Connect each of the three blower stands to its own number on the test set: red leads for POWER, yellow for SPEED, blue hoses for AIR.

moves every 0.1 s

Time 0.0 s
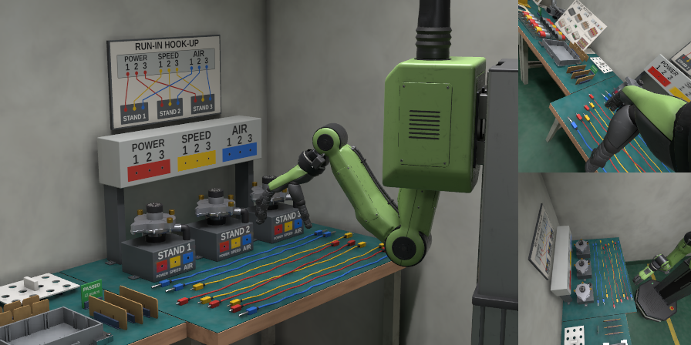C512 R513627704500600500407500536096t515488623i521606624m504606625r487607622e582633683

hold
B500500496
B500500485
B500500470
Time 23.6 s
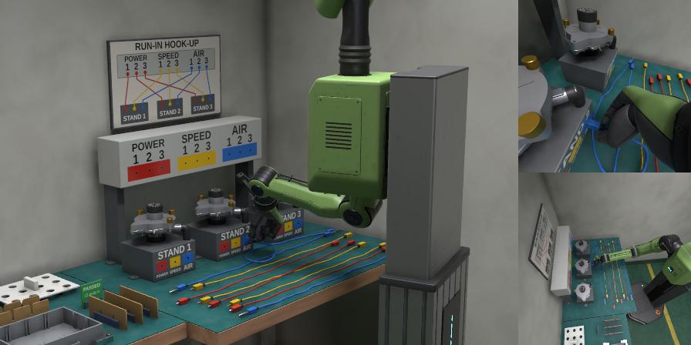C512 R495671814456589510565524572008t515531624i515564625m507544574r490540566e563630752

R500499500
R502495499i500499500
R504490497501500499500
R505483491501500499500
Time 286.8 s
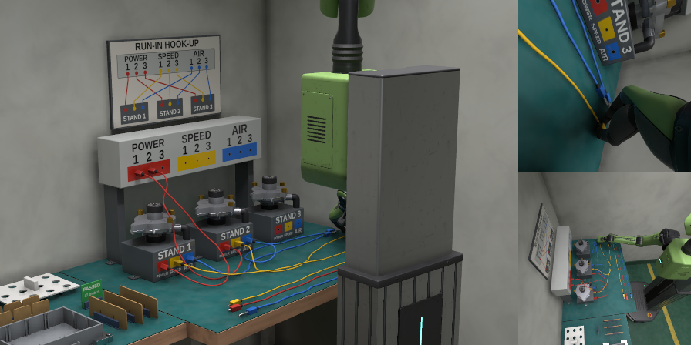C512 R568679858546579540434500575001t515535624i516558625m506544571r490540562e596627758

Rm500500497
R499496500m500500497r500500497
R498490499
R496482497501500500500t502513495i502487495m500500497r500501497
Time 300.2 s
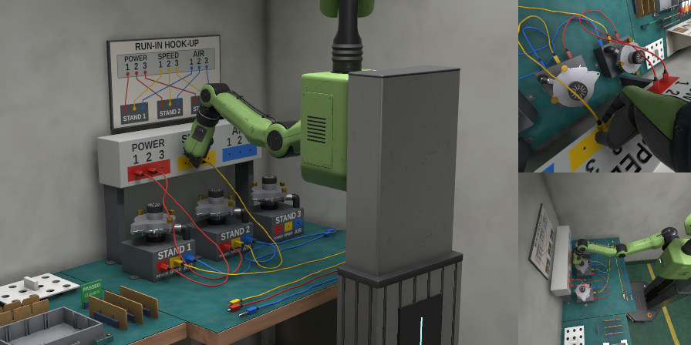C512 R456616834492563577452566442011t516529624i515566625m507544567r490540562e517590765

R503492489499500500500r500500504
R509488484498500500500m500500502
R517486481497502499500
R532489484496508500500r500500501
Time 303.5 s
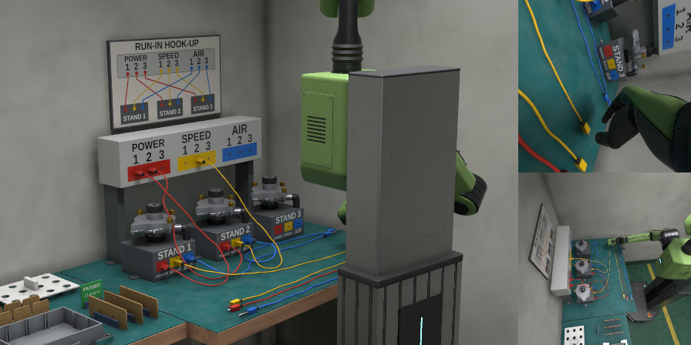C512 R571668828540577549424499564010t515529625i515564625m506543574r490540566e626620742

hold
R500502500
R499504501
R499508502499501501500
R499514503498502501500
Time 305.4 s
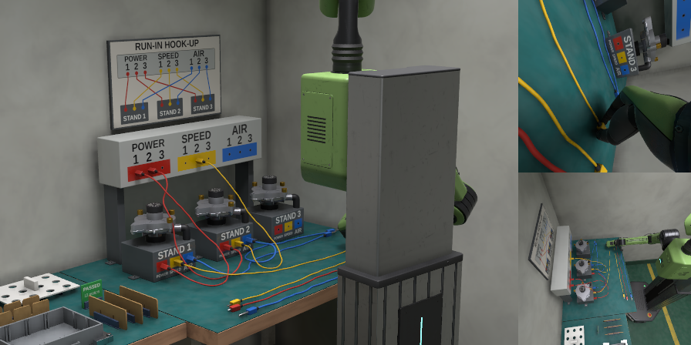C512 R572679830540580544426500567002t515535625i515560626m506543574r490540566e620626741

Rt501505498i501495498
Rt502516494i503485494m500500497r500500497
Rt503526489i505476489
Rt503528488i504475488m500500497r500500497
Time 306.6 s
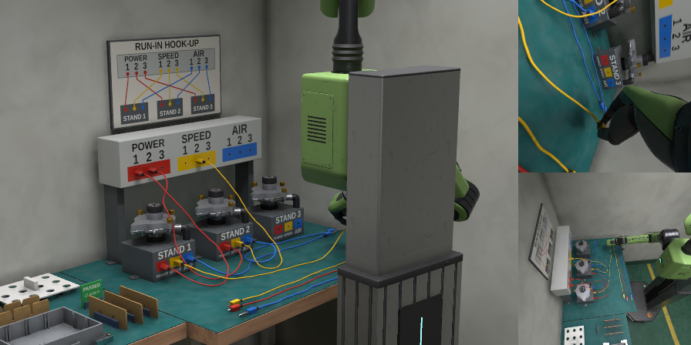C512 R563661826541576551421501562000t514537624i516558625m506544565r490541557e621624742

R464456483503487489500m500501498r500501499
R462457482503485488500
R461460482503484489500
R461462483504483490500
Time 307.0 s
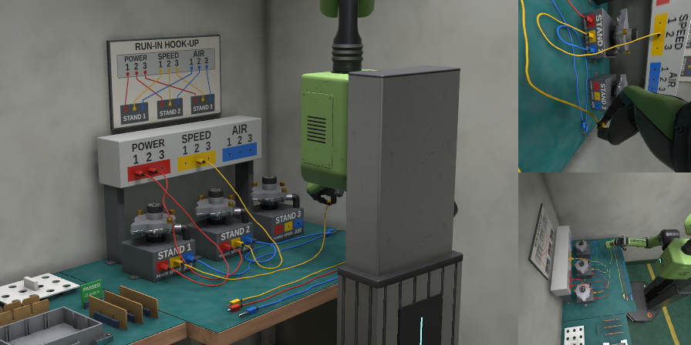C512 R546642818540565565410512542000t514537624i516558625m506545563r490542556e608631742

R461464483504483491500
R462466483504483492500
R463468483505482493500
R466471485504484495500
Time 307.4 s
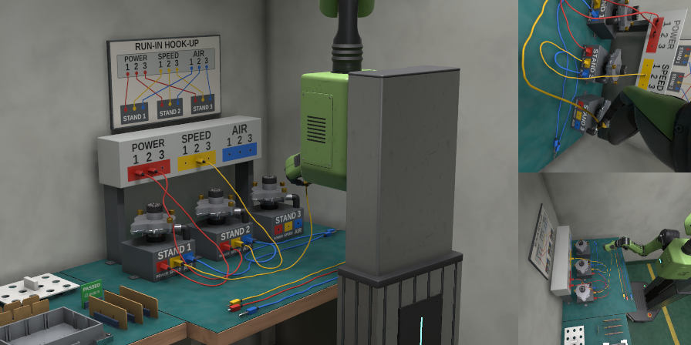C512 R529627811527556578404521519000t514537624i516558625m506545563r490542556e586638740

R471476487503488498500t506527488m500500499r500501500
R477482490502492500500
R484487494501495501500
R491492497500498502500
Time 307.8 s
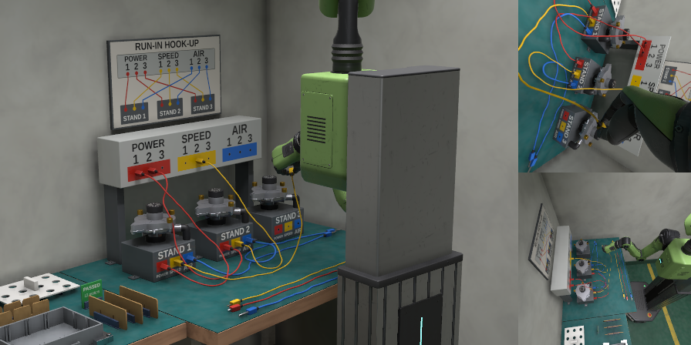C512 R521619808519554582403521509000t515537624i516558625m506545563r490543556e571640738

R496497498
hold
R500500500
hold
B500500505
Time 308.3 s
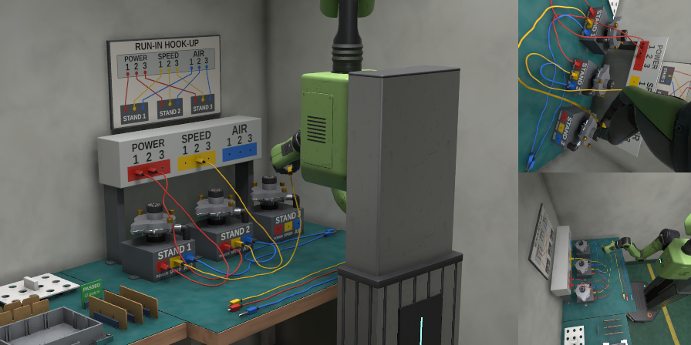C512 R520619807518555582402519508000t515537624i516558625m506545562r490543556e570639738

B500500519
B500500537
R498500500 B500500549
B500500550
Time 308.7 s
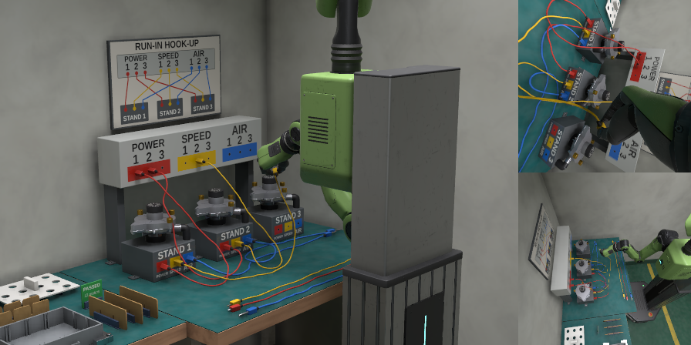C512 R507619803510555583402519499000t515537624i516558625m506545562r490543556e563640739

B500500541
B500500524
hold
R502500500
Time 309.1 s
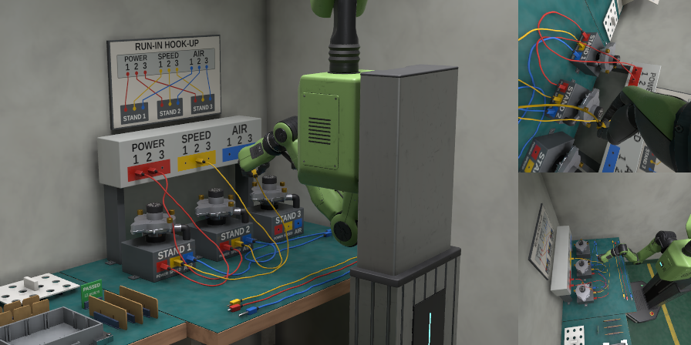C512 R496619799503555584402519491000t515537624i516558625m506545562r490543556e558639740

hold
Rt506527488
R499500499
hold
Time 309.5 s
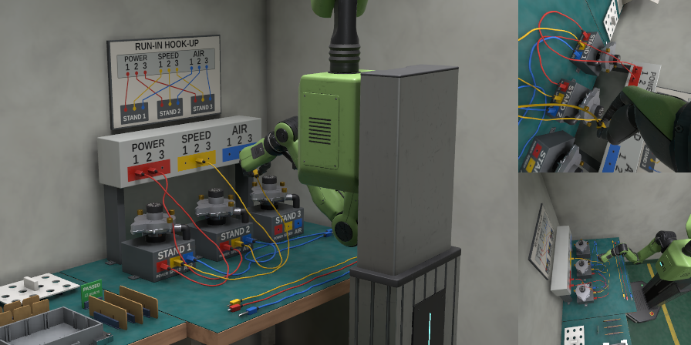C512 R496619799503555584402519491000t515537624i516558625m506545562r490543556e558640740

hold
hold
R496496501501499501500
R492491502502498501500
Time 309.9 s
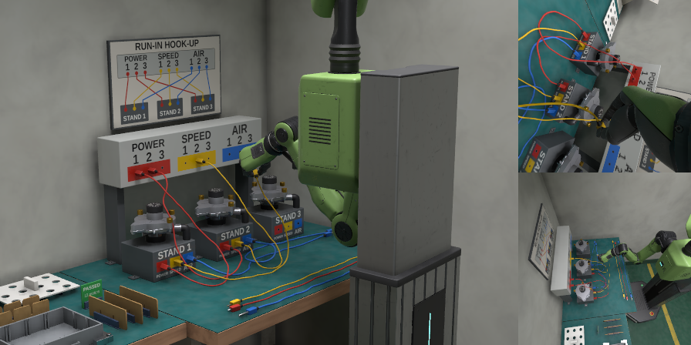C512 R496618799502554584402519491000t516537624i516558625m506545562r490543556e557639740

R486485504505495499500
R482482506507492497500
R478481508509489492500
R475483510509486486500
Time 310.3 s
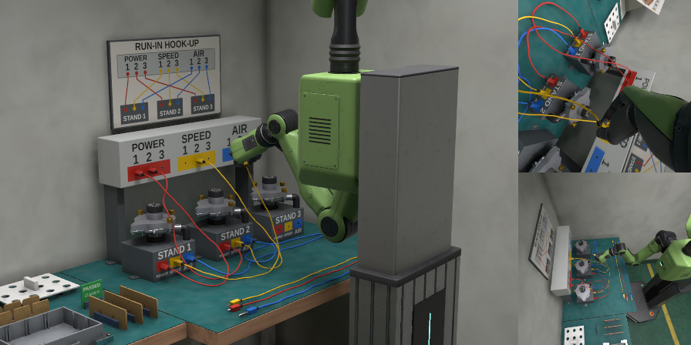C512 R488611802495546589405526482000t516537624i516558625m506545562r490543556e548637742

R472488511506485482500
R470493512501485479500
R470499512496486478500
R471505513493488478500
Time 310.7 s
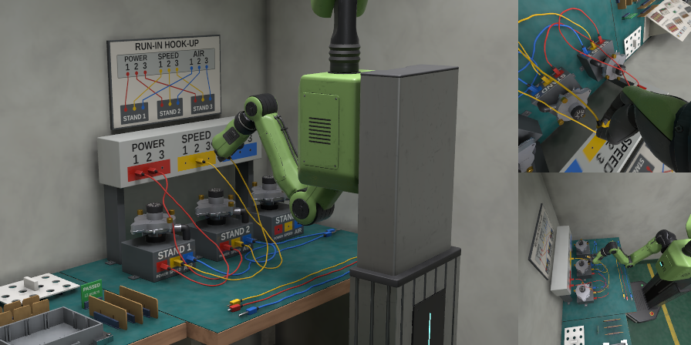C512 R476607806489544589421550466000t516537624i516558625m506545562r490543556e530627749

R473510513490490479500
R474512513489491481500
R473513515491492484500
R473513517494493489500
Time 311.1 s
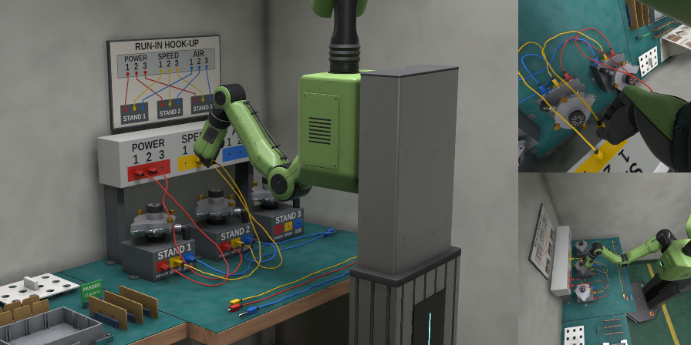C512 R463613813492560579448566445000t516537624i516558625m506545562r490543556e517613756

R474510518497496495500
R477507517500498499500
R483503513
R490501508
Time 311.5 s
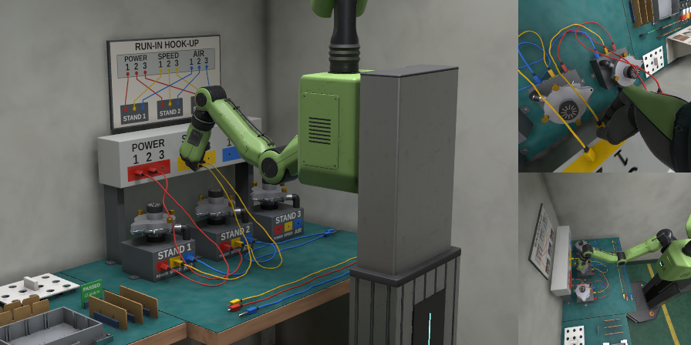C512 R453616820492562578454567442000t516537624i516558625m506545562r490543556e512605760

R495500504
hold
hold
hold
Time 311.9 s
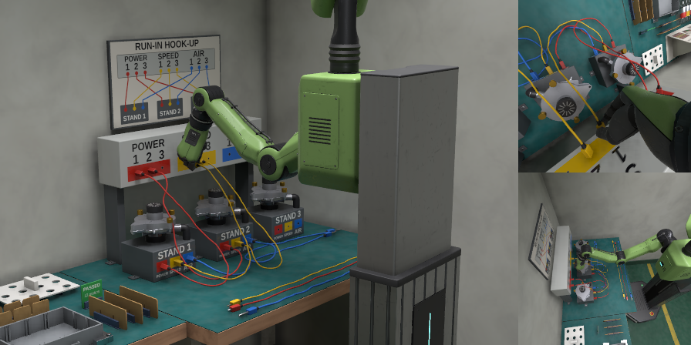C512 R452616822492562578454567442000t516537624i516558625m506545562r490543556e512603761

hold
hold
hold
hold
R497500501
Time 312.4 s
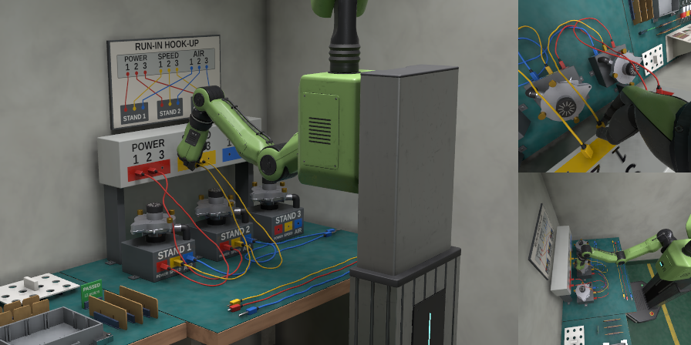C512 R452617822492562578454567442000t516537624i516558625m506545562r490543556e512604760

R495499502
R495499503
R496500503
R496500503
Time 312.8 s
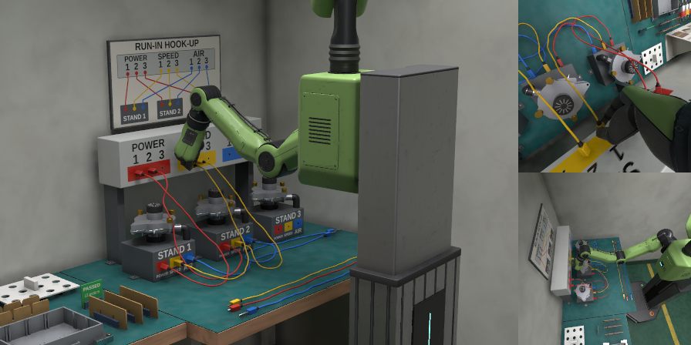C512 R450616823492562578454567442000t517537624i516558625m506545562r490543556e511602761

R496499503t503526488
hold
R498500502
hold
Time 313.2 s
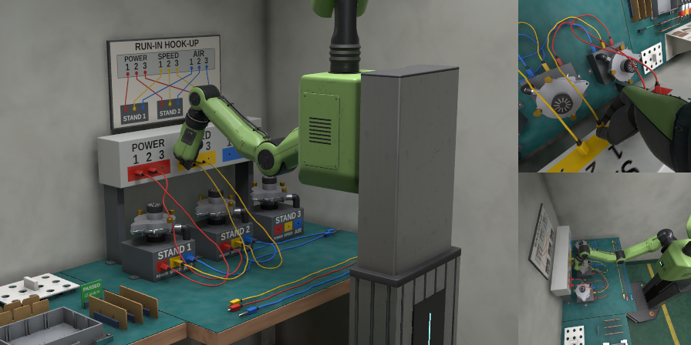C512 R449616823492562578454567442000t517537624i516559625m506545562r490543556e510600761

hold
R497500505t503530486i506469484
R494499509t503535481i507465479
R494499510t503536481i507464479
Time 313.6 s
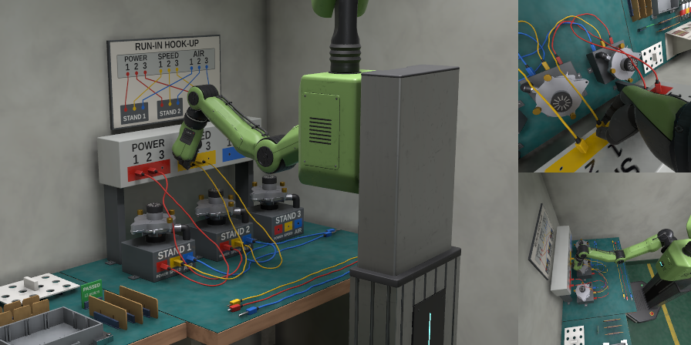C512 R448616824493562578454567442000t517538624i516558625m506545562r490543556e510599762

R494499509501500501500
R494499509
R494499510
R495498508
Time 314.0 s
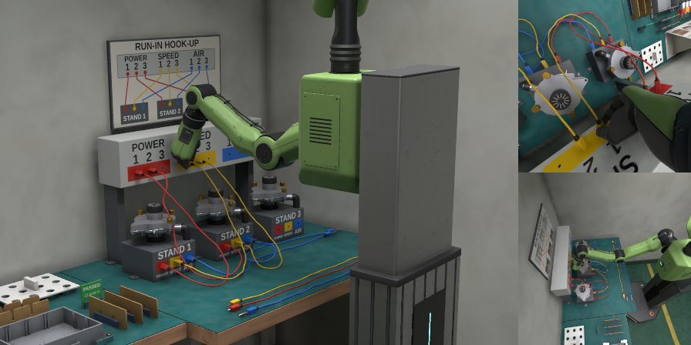C512 R447616825493562578454567442000t518538624i517559625m506545562r490543556e509597763

R495498508t503536480
R495499509
R496500510502500501500
R495500510
R495500509
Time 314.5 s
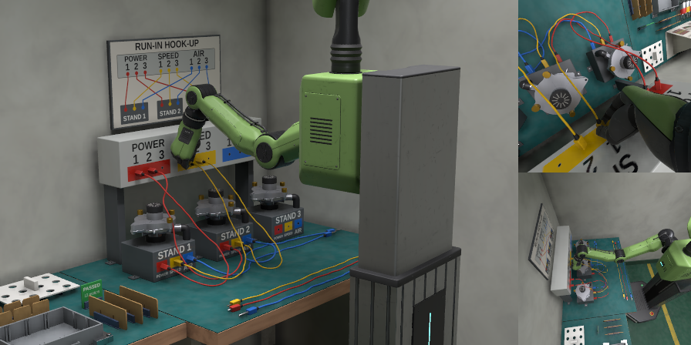C512 R447616826493562578454567442000t518539623i517560625m506545562r490543556e509596763

R496500506501500501500
R498501502
R500501501
R500501500
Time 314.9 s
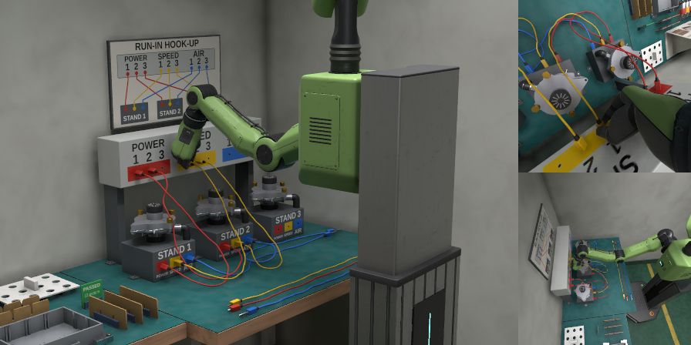C512 R447616825492562578454567442000t518539623i516559625m506545562r490543556e509598763

hold
R500500501
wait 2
Rt501519492i503480492
Rt500501500i500499500
Rt500499500i500501500
